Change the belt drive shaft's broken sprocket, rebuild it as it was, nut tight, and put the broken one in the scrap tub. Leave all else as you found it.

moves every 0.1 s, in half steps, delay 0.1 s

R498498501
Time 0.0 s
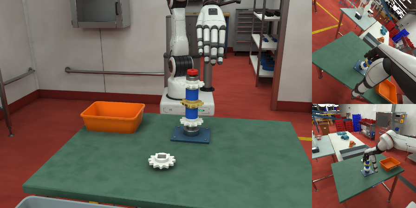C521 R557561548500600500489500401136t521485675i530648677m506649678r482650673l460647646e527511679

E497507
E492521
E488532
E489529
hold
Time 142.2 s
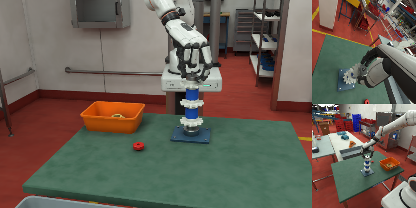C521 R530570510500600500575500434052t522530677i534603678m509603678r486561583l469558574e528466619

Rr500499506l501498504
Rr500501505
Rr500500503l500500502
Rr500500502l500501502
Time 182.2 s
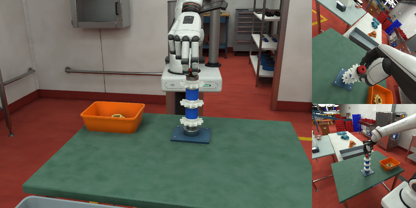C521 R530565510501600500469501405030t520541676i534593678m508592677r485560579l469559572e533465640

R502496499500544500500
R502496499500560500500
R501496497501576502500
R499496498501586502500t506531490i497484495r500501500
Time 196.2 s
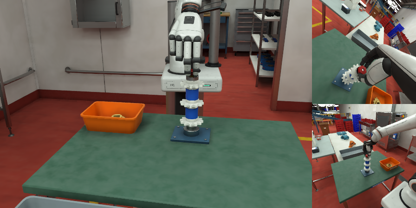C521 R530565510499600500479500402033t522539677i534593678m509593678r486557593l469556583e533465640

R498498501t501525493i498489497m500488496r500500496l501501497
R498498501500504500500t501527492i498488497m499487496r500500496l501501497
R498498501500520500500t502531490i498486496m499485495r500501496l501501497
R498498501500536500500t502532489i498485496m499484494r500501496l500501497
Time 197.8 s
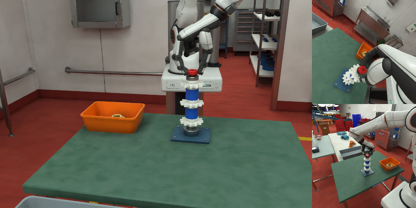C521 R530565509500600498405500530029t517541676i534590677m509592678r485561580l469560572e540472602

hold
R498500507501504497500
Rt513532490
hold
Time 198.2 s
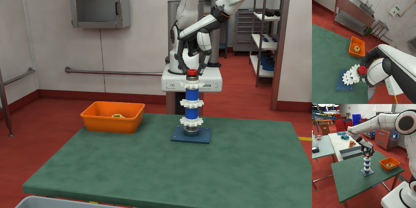C521 R530565509499600499415500553029t517541676i534590677m509592678r485561580l469560572e541475594

Rt511525493i498490497m499488495
R499500504t504508498i499497499m500496499
Rt500499500i500501500m500501500
Rt500499500i500501500m500501500
R499500504t500499500i500502500m500502500
Rt500499500i500502500m500502500
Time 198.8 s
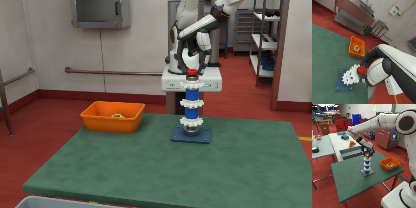C521 R530565509500600500416500554033t517538676i535592678m509594678r485561580l469560572e541475594

Rt501495500i500506500m500506500r500499502l500499502
Rt503493500i499508500r500500505l500500504
Rt504495500i499505500r500498505l500498505
Rt503499500r500497509l501497508
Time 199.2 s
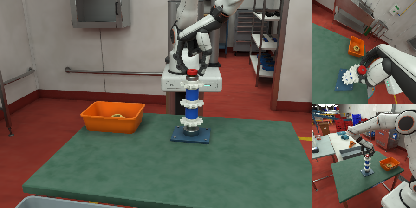C521 R530565510500600500416500554041t517535676i535596678m509598678r486560581l469559573e541475594

R499494503t501499500i500502500m500503500r500498507
R499480503500492500500t501493500i500508500m500508500r500499507l501499505
R499462503500484500500t501489500i500512500m500512500r500500503
R498442507500478500500r500500502l501500502
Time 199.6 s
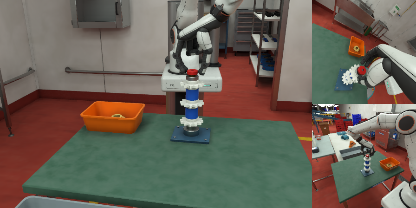C521 R530564510500600500415500552051t521530676i534603678m509603678r486558591l469556582e541475595

R499432511500474500500t500495500r500500501
R500440519500476500500
R498454528500478500500
R499456549500476500500
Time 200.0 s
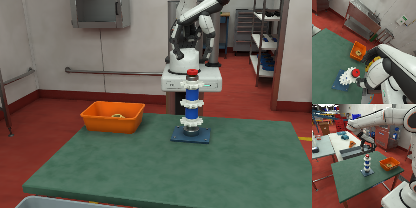C521 R530551512500600500407500536070t521521676i534612678m509612678r486557593l470556584e540471604

R501448569500470500500
R501444582500468500500
R500446580500470500500
R501458563501476502500
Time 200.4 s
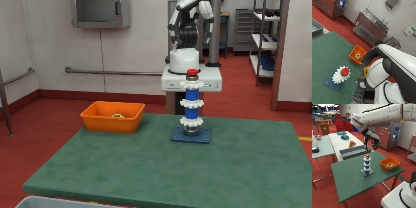C521 R530541525500600500401501515070t521521676i534612678m509612678r486557593l470556584e536466624

R501474542503484501500
R500488519502492499500
R497496505
hold
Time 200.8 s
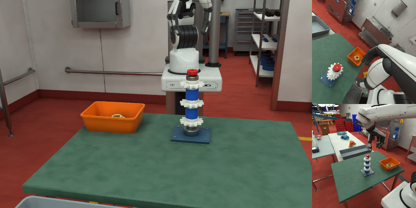C521 R531534534500600499400500501070t521521676i534612678m509612678r486557593l470556584e532465638

hold
hold
hold
hold
R497500499
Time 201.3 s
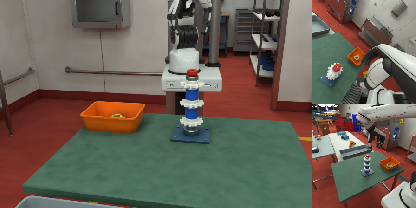C521 R530534535500600500400500501070t521521676i534612678m509612678r486557593l470556584e532465637

hold
hold
hold
hold
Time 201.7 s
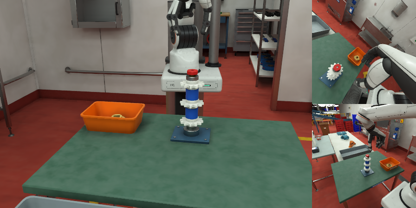C521 R530534534500600500400500501070t521521676i534612678m509612678r486557593l470556584e532465637

hold
hold
hold
hold
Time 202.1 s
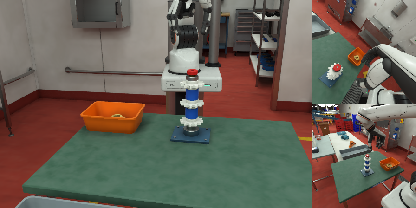C521 R530534534500600500400500501070t521521676i534612678m509612678r486557593l470556584e532465637

hold
hold
hold
hold
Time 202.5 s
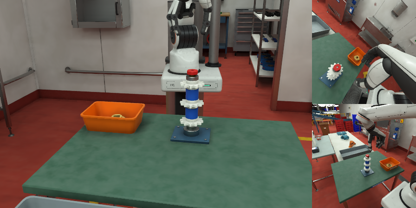C521 R530534534500600500400500501070t521521676i534612678m509612678r486557593l470556584e532465637

done
